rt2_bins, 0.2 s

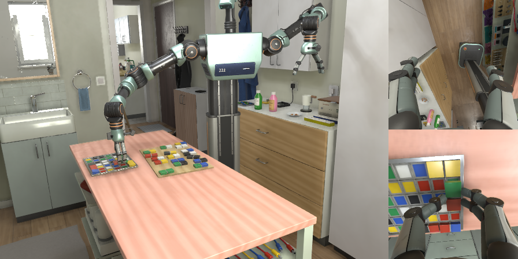R 362 -648 49, 4 2 -100, 97 24 4, 25, tips 0 -21 145, 12 22 146, -12 21 147. L 314 325 392, 0 0 -100, 0 -100 0, 126, tips 0 75 145, 12 -74 147, -12 -74 147. Base. Camera 1838 -603 564, -94 20 -26, 22 98 -4

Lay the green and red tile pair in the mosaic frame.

0 128 128 128 128 128 128 234 128 128 128 128 128 128 128 128 128 128 128 128 128 128 128 0 128 128 128 128 128 128 128 128 128 128 128 128
